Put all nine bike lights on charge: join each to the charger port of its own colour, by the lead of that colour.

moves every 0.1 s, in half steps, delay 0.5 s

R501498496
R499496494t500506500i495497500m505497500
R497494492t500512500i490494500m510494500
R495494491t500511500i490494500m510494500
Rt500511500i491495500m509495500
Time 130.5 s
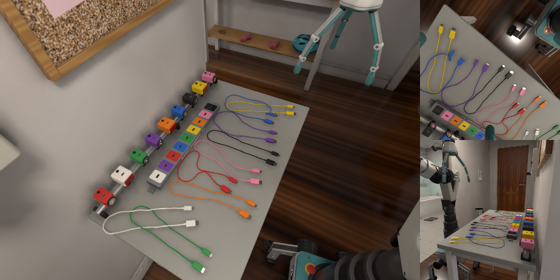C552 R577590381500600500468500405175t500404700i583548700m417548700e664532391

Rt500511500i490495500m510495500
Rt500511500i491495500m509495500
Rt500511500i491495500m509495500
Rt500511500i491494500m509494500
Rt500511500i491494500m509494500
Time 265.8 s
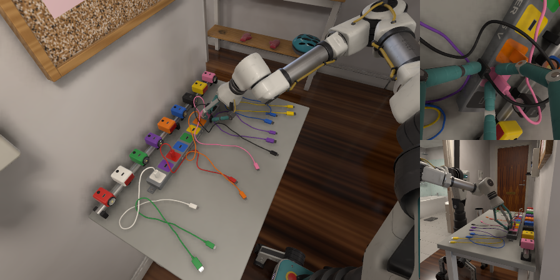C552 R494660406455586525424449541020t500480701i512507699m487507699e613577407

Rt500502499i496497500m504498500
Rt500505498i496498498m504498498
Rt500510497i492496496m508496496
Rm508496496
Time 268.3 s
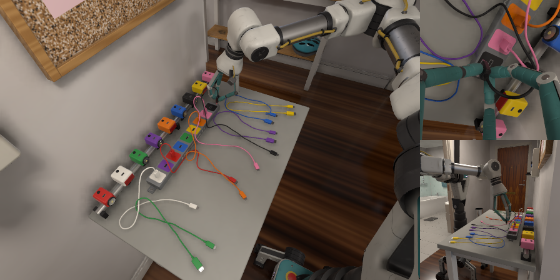C552 R500644417474595514416470546004t500483698i504501699m496502699e612570407

Rt500517494i477488488m522488489
Rt500518494i476487488m524487488
Rt500519493i475486486m525486487
Rt500520493i474485486m526486486
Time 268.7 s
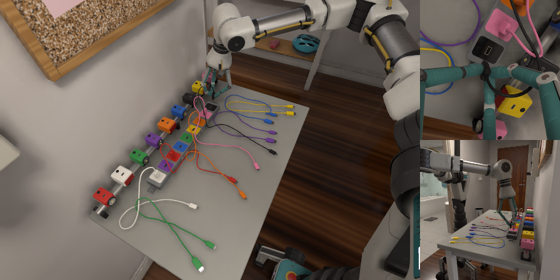C552 R496648424482598510414479547003t500484698i504501699m496502698e601567407

Rt500521492i473485485m527485485
Rt500522492i471484484m528484484
Rt500523491i470483483m530483483
Rt500524491i469483482m531483483
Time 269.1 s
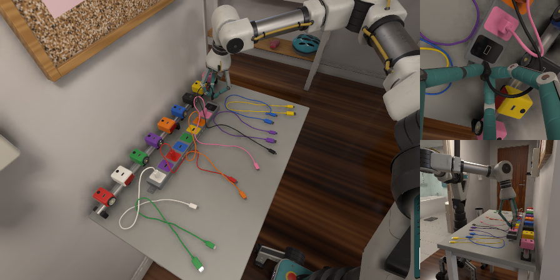C552 R495649425482598510414479547003t500485698i503501698m496502698e600567407

Rt500525490i468482481m532482481
Ri467481480m533481481
Rt500526489i466481479m534481479
Rt500527489i464480478m535480479
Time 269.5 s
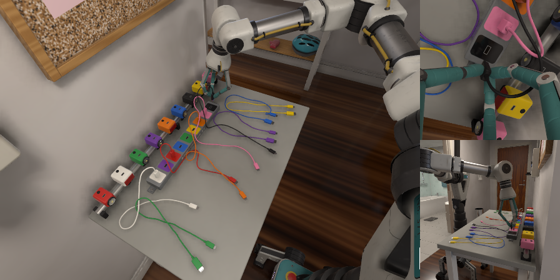C552 R495649425482598510414479547002t500485698i503501698m496502698e600567407

Rt500528488i463479477m536479477
Rm537479477
Rt500528488
hold
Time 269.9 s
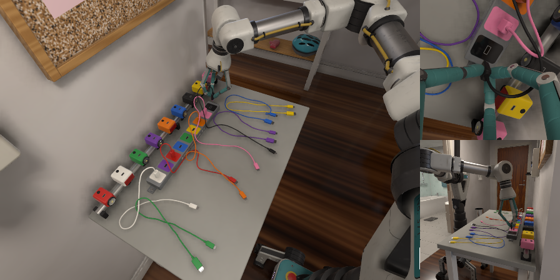C552 R495649425482598510414479547002t500485697i503501698m496502698e600567407

Ri463479476
hold
hold
hold
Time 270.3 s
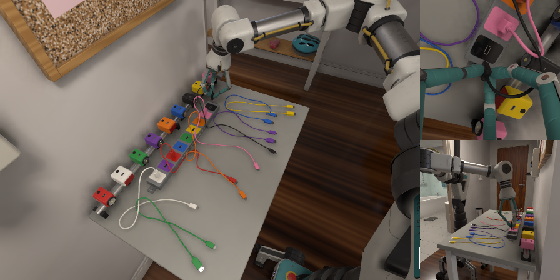C552 R495649425482598510414479547002t500486697i503501698m497502698e600567407

hold
hold
R497500494
R495502491500502500500
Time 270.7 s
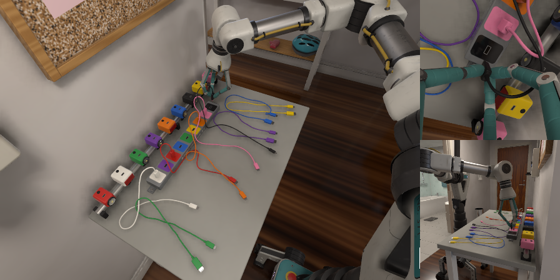C552 R495649425482598510414479547002t500486697i503502698m497502698e600567407

R492506485
R489510481502504498500
R489514479502506498500
R491516481
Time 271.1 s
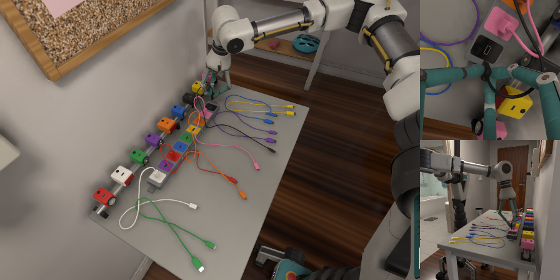C552 R495649425482598510414479547002t500486697i503502698m497502698e600567407

R494514487502504500500
R499510492
R499506496502502500500
R500506498
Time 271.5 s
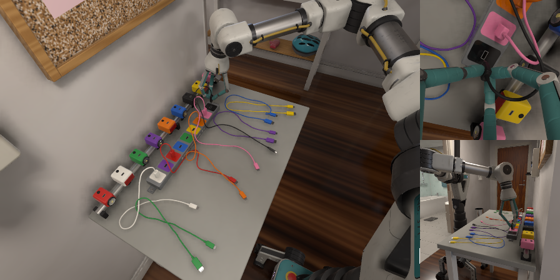C552 R494651422483598511415479548002t500486697i503502698m497502698e597567407

R500504500
R500504500
R502504498
R502504498
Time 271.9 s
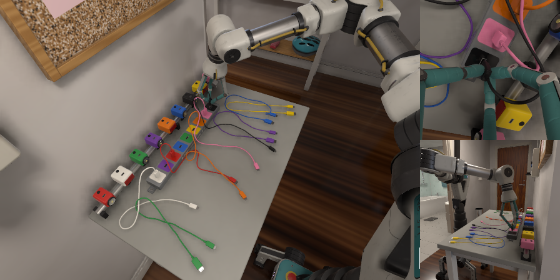C552 R493653421483598512416479550002t500486697i503502698m497502698e596568407

hold
hold
hold
R501500496t500536483i454474467m546474467
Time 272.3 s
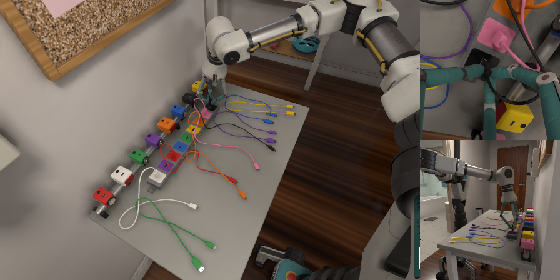C552 R493655422483598512416479550002t500486697i503502698m497502698e596568407

R501502496t500538482i452472465m548473465
R503506495i452472464
R505512495t500538482
R505516495
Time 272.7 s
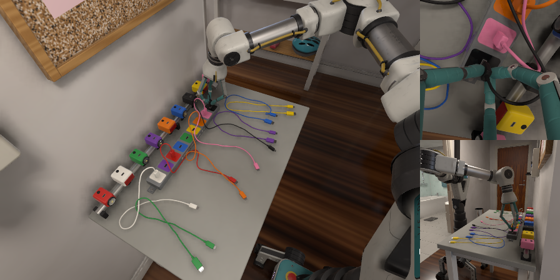C552 R493655422483598513416479550002t500486697i503502698m497502698e596568407

R507520495
R507522495
R507522495m548471464
R507522495
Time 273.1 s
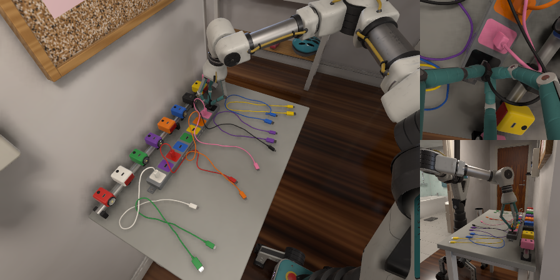C552 R493656421483598513416479550001t500487696i503502698m497502698e596569407

hold
hold
hold
hold
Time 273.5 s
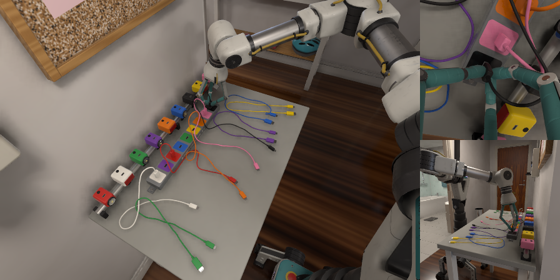C552 R493657421482598513416478550001t500488696i503503698m497503698e596569407

R501504496t500532485i456473469m543473469
R498496498t500517494i478486486m522486486
R498494498t500498502i505501499m495501499
Rt500491503i515508501m485507501
R499494496t500491503m486507502
R499492496t500492502i512506502m490505502
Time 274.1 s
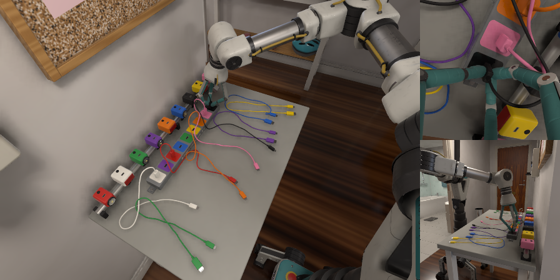C552 R493658421482598513416478550001t500488696i503503698m497503698e597570408

R501486496t500498500i507503501
R501478496t500501500i505502501
R503466495e508488499
R505452493t500501500e510484499
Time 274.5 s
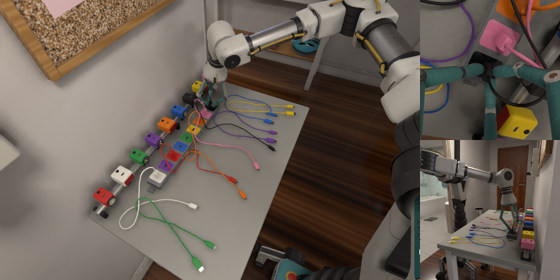C552 R493657421483598512416479550019t500481699i512508698m487508698e596569407

R512436488e516478498
R521424481i499500500
R534414467497500494500i498499500
R547414451492498487500i497499500
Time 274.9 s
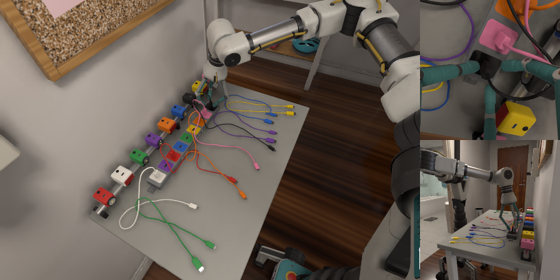C552 R493655421483598512416479550032t500478700i521512700m482511699e596569407

R554422440487496478500
R559436435482492470500
R563452430479492467500
R564464428478492463500e479472495
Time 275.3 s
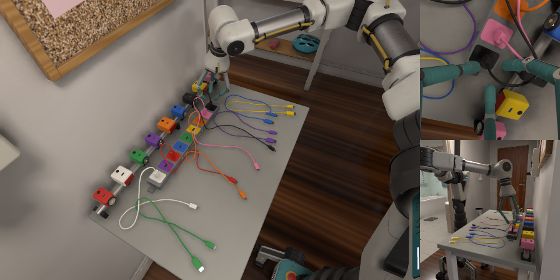C552 R495645420483598513416479550032t500479700i521512700m482511699e599565407

R564474428478492463500
R566482428480492462500
R568494425480492462500
R570502425480492462500
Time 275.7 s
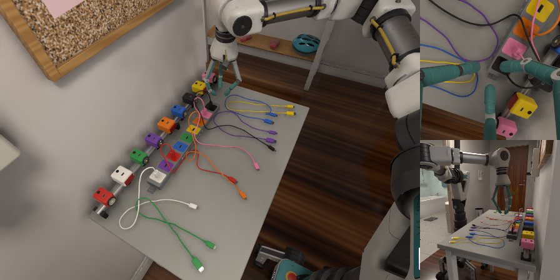C552 R506633410495600505413493549030t500478700i519511700m482511699e601562406

R570512427480492462500
R569520429480492462500e482502501
R567532432482492462500e478506501
R565544436482492462500e472512502
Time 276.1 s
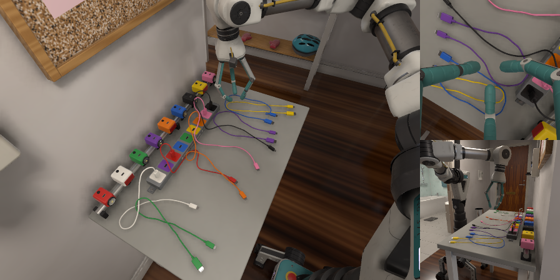C552 R518629397517598493412518544030t500478700i519511700m482511699e599557406

R562558442482492460500e462524504
R558568451484492462500e458530504
R547574463485492466500e454532501
R539572474488494471500
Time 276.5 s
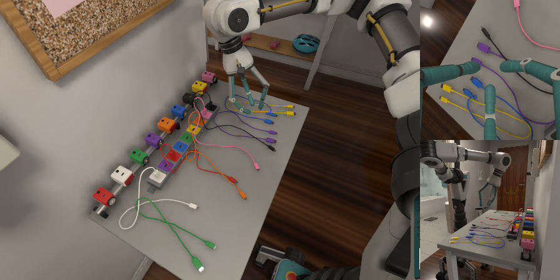C552 R532631384538591484417541536030t500478700i519511700m482511699e596557406

R528564484491496479500
R519554491494496487500
R512534496497498492500
hold
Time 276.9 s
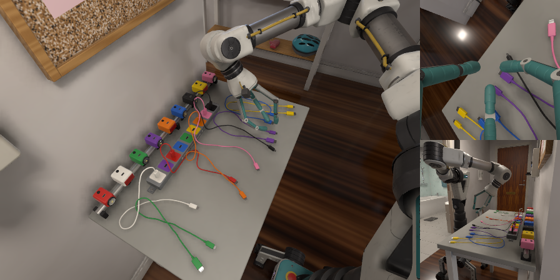C552 R544640375559578478427563528030t500478700i519511700m482511699e590560406

hold
hold
R499504504t500503500i497498500m502499500
R498510514t500504499i495497498m504498499
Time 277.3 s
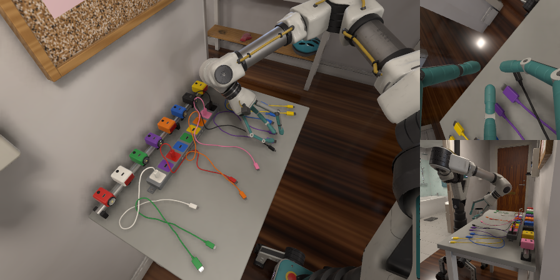C552 R549651373569569476435573522030t500478700i519511700m482511699e583565406

R498520525t500508497i490494496m510494497
R496528531502500500500t500501500i498499500m501499500
R498538531t500503499i496498499m503498499
R498544525t500497502i505503502m496502502
R500544516
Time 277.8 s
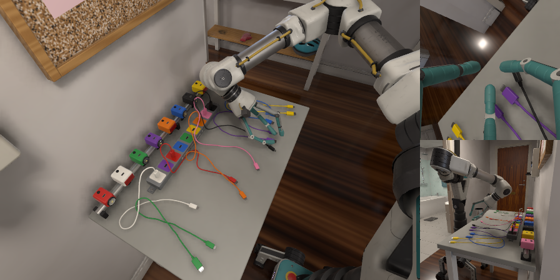C552 R549652373569568476435573521029t500479700i518511700m482511699e582566406

R501540508t500497501
R500530502
R500520498
R500510498
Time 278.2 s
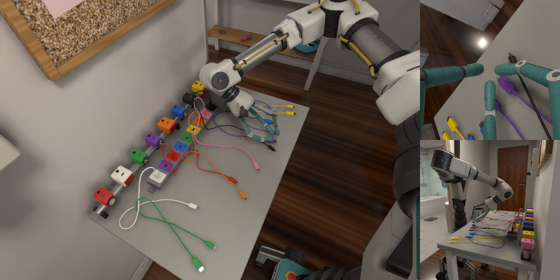C552 R549657378569568476436573522017t500484698i512507698m487507698e581569406

hold
hold
Rt500502500i498500500m502500500
Rt500505500i496499500m504498500
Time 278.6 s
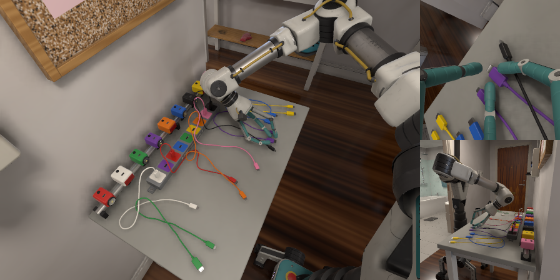C552 R549664380570568477436573522023t500482699i516509699m485509700e579572406

R501500496
Rt500505500i500501500m500501500
Rt500505500
R502498498t500505500
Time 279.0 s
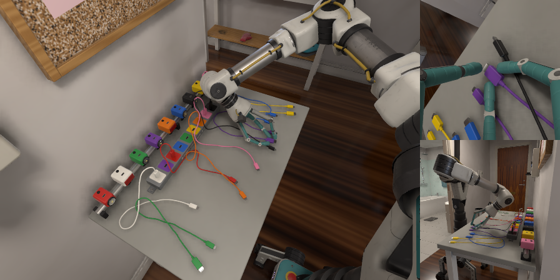C552 R548666380569568477436573522023t500482699i516508699m485508699e579573406

Rt500505500
Rt500505500
Rt500505500
Rt500505500
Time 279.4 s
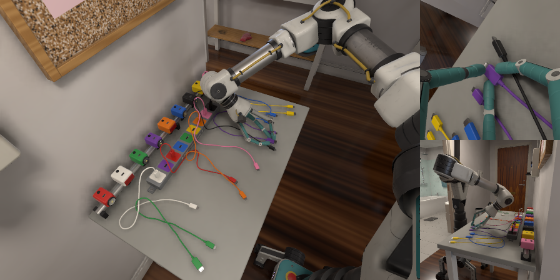C552 R548666380569568477436573522016t500487699i514507699m486506700e579573406

Rt500505500
Rt500503499i496499500m505499499
Rt500507497i490496498m511495497
Ri490495497
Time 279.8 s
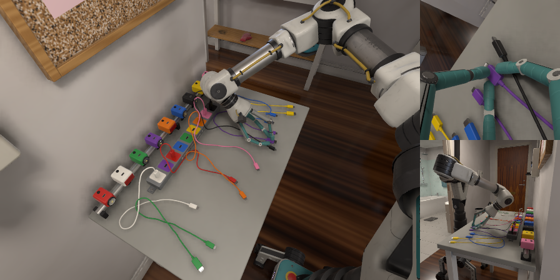C552 R548666380569568477436573522012t500494699i514507699m486507699e579573406

Rt500508496i489495496m511495496
Rt500509497i488495496m512494496
Rt500509496i487494495m514493495
R502500498t500510496i486493494m515493494
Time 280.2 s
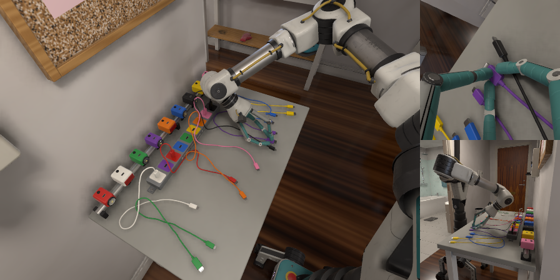C552 R548666380569568477436573522009t500498700i514507699m487507699e579573406

Rt500511496i484492494m516492494
hold
hold
hold
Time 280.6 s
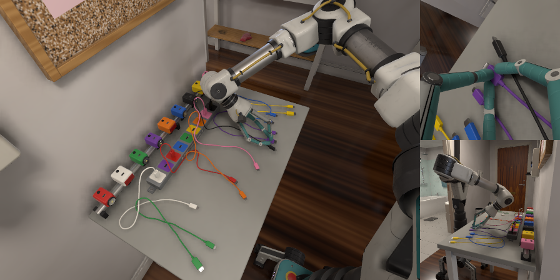C552 R548666380569568477436573522006t500500699i513506699m488506699e579573406

R502496498e500494500
R502490498
R506484501
R515478504
R530478512
R546482522
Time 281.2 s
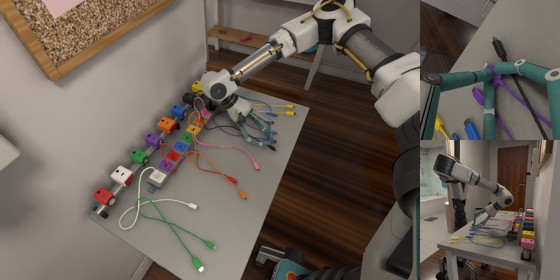C552 R548666380570568477436573522005t500500699i513506699m488505699e579573406

R561486533
R573484542500500502500
R582472549503500506500
R582454547504500512500
